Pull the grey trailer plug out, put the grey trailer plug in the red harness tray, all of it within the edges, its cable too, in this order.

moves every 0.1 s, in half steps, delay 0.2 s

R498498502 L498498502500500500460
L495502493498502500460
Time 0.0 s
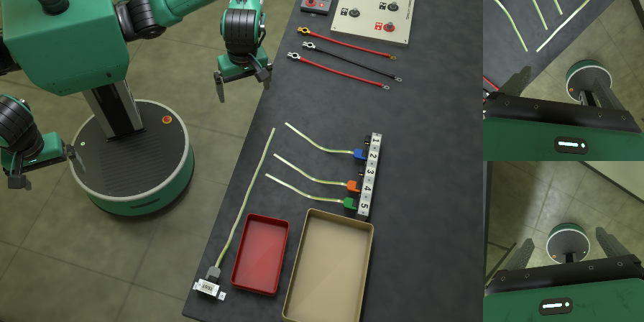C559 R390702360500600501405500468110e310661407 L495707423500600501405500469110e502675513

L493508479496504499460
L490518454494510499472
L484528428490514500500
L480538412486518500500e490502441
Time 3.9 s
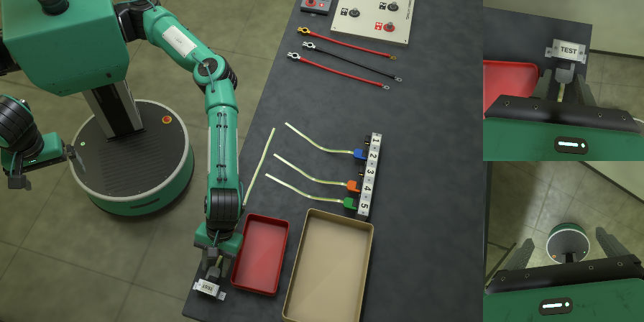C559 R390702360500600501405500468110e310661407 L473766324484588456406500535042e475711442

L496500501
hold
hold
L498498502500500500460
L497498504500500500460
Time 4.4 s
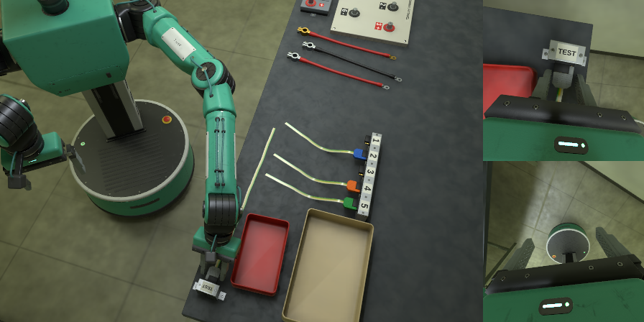C559 R390702360500600501405500468110e310661407 L472768323484588456406500534042e474713441

L497496504500502500465
L493496505500502500500
L495496505
L496496510
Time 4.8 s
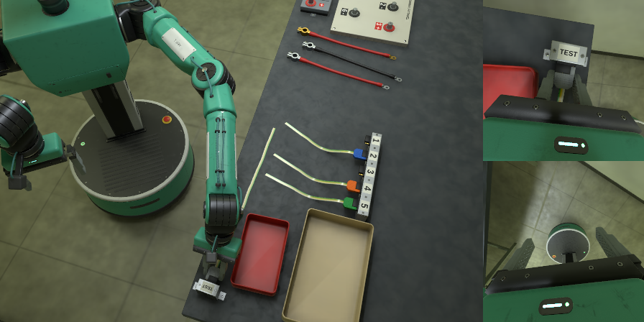C559 R390702360500600501405500468110e310661407 L472769323484588456406500535031e474714441

L498496512e500496502
L498496512
L498496512
hold
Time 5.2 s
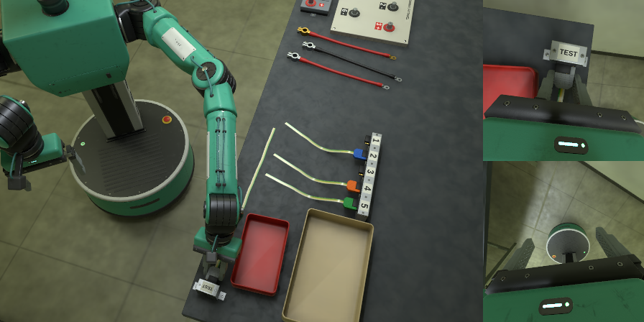C559 R390702360500600501405500468110e310661407 L472769323484588456406500535031e474712441

hold
R497498504 L500496512500492500500
L502496514500488500500
L504496515502502500500
L506496515504518501500
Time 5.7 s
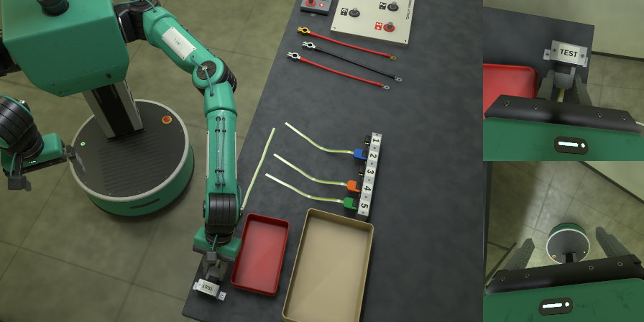C559 R390702360500600501405500468110e310661407 L472769323485588454405501533031e475712442

L504496515502504498500
L503496517502484498500
L503496517502494500500
L505498517504514501500
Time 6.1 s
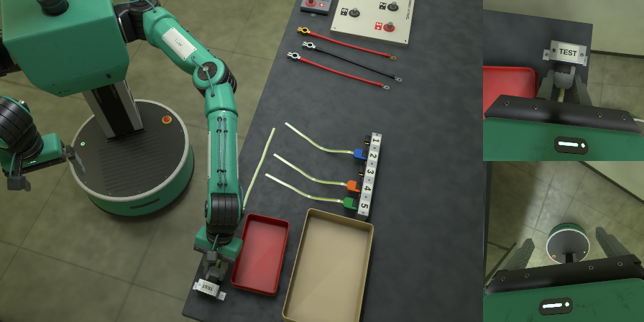C559 R390702360500600501405500468110e309661407 L472769323484588455406501535031e475713442

R499496506 L505496517504502501500
L503498517502484498500
L505498517502496498500
L507498517504514501500e488508490
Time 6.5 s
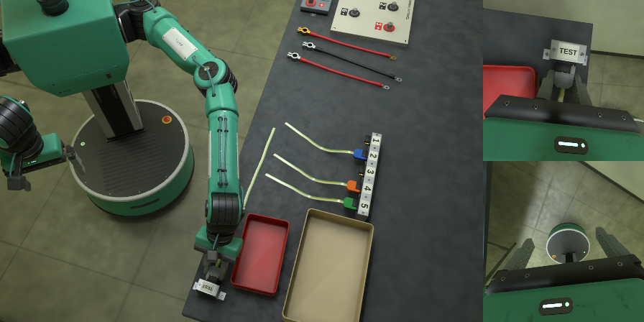C559 R390702360500600501405500468110e310661407 L473769323485588454406501533031e476713443

L505498519504502501500e495500495
L503498519504482499500
L505498519504496499500
L507498517504518499500
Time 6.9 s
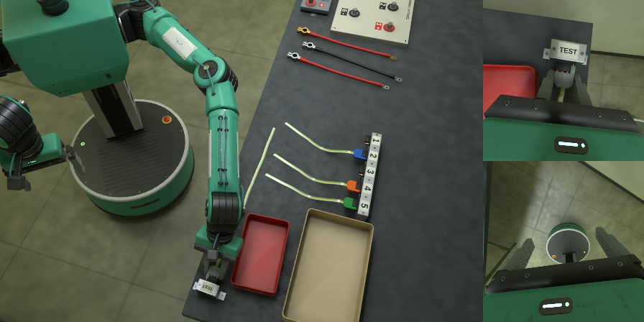C559 R390702360500600501405500468110e310661407 L473769324485588454405500532031e476711443

L507498517502510498500
L505498517502494498500
hold
L504498511502496500500
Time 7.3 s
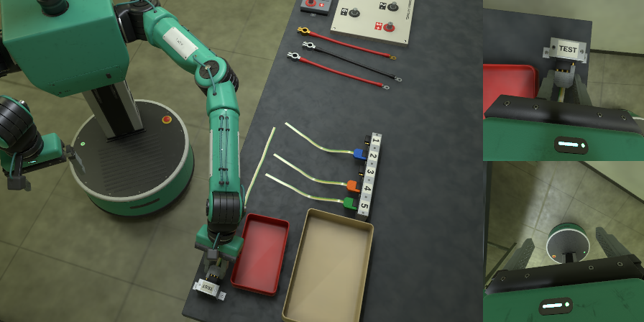C559 R390702360500600501405500468110e310661407 L473768325483588455407500536031e477712443

hold
hold
hold
hold
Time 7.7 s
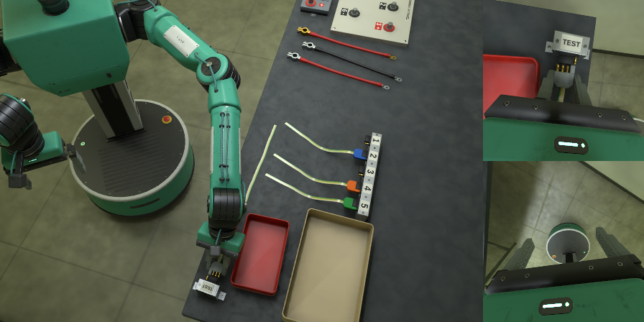C559 R390702360500600501405500468110e310661407 L474769326484588456406500535031e477712444

L495496505
L498496510
L505498517
L507498521
L504496525
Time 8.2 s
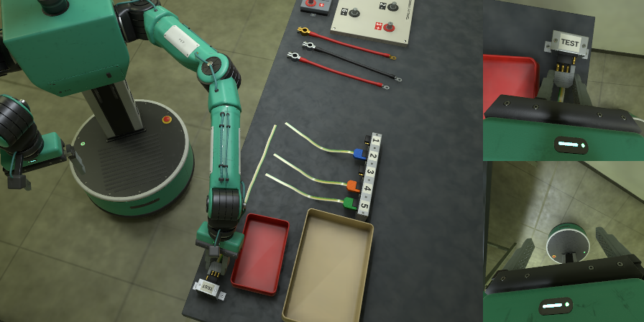C559 R390702360500600501405500468110e310661407 L474769327484588456406500535031e478712444

L502494527
L505480533498498500500
L514462539494496497500e532466540
L519448542490492496500e534456548
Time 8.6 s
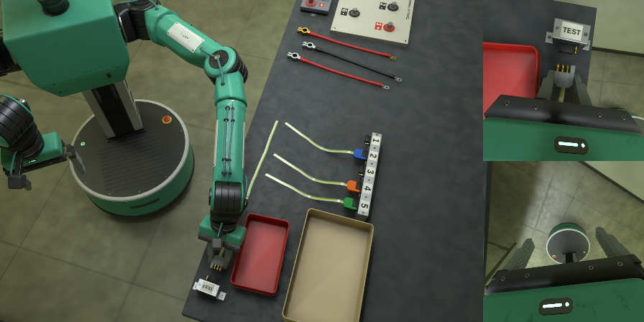C559 R390702360500600501405500468110e310661407 L475768332484588456406500534031e485709451

L521442542487488496500
L524436540485488493500
L524428540485488493500
L524420539485486493500e521456554
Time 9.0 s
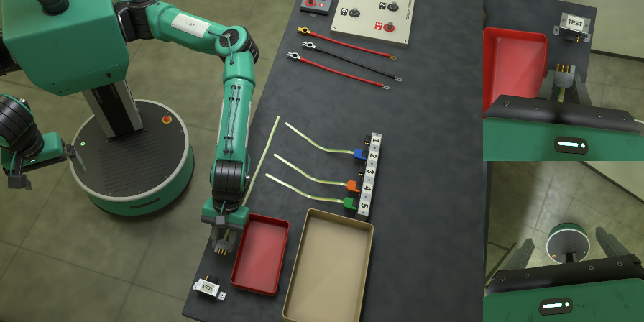C559 R390702360500600501405500468110e310661407 L479759340489585449404505529031e491701461

L526414539485486493500e515454553
L528406539485486493500e513456555
L528400541487486496500e511462555
L528394541487488496500e509464552
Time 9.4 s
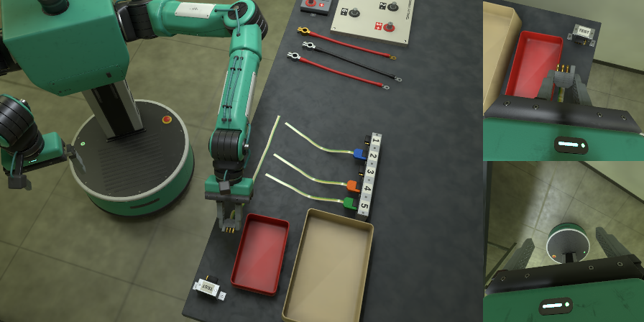C559 R390702360500600501405500468110e310661407 L485743348499579439402513518031e497691474

L530388541485488493500e506464550
L530382541485486493500e504466551
L528376541485486493500e500468547
L528370541485486493500e497468542
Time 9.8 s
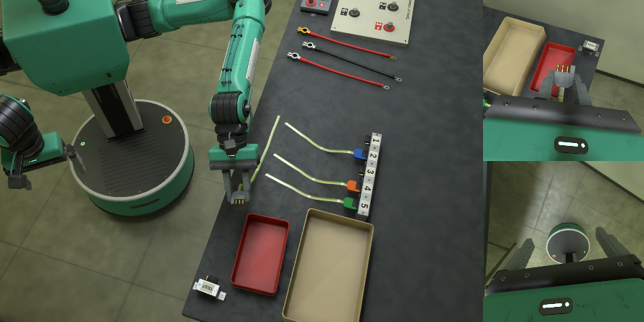C559 R390702360500600501405500468110e310661407 L492721356508572431402518507031e500682487

L528364539485486493500e492466537
L527366535485486493500e487466528
L523366530485486493500e483466519
L523366522483486491500e478466509
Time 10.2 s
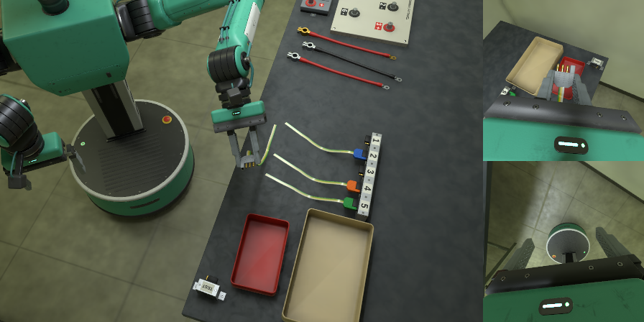C559 R390702360500600501405500468110e310661407 L499690366520561424403523493031e498673500

L520370514483486491500e474464498
L516380501485486493500e468464484
L512388488485486493500e462464471
L507400471485488493500e457468454
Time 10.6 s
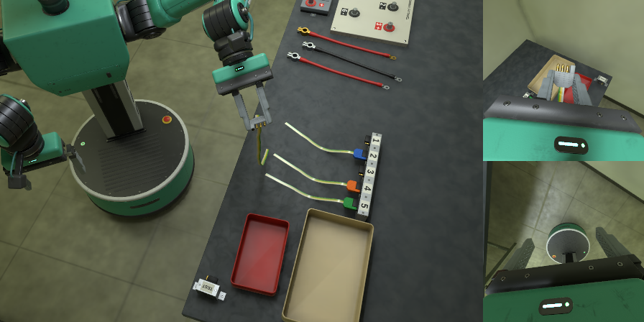C559 R390702360500600501405500468110e310661407 L505663370531551420406526480031e493665501

L504412454487490494500e452472437
L498432439e447480418
L494448428e441490405
L492468426
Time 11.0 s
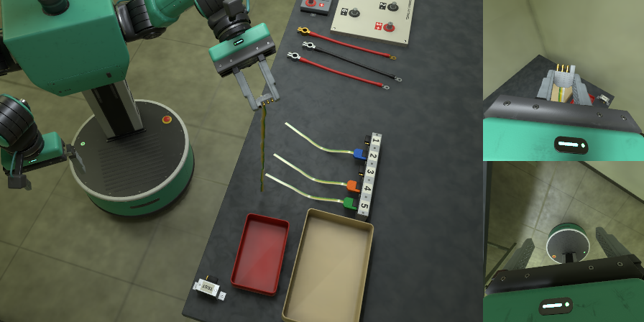C559 R390702360500600501405500468110e310661407 L507645364539543419408527471031e486660493

L491484432
L494502450498498498500
L497514471
L499524492
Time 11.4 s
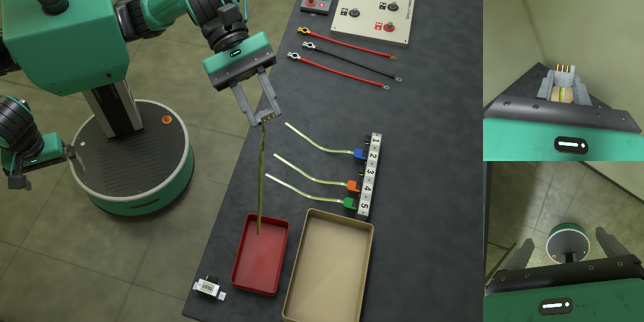C559 R390702360500600501405500468110e310661407 L506638346539543418409527470031e473660471

L503530509
L505532519
L504528523
L499516516
